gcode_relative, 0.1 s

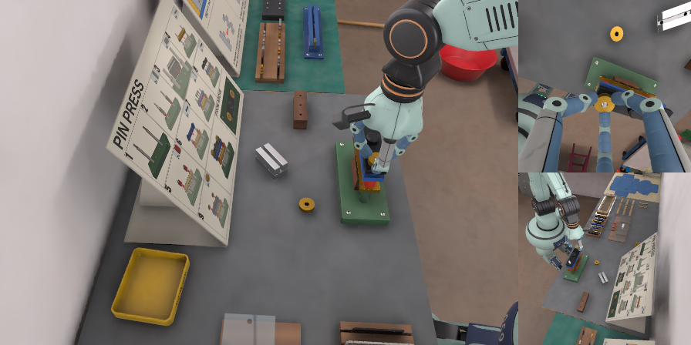R 355 -107 145, 0 -1 -100, 20 -98 1, 23, tips 0 -20 145, 17 10 145, -17 10 145. Base. Camera 356 408 689, 25 -58 -78, -92 -39 0

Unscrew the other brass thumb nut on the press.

G91 G1 X-0.3 Y-0.3 Z-0.3 A0.0 B0.0 C12.1 S8.6
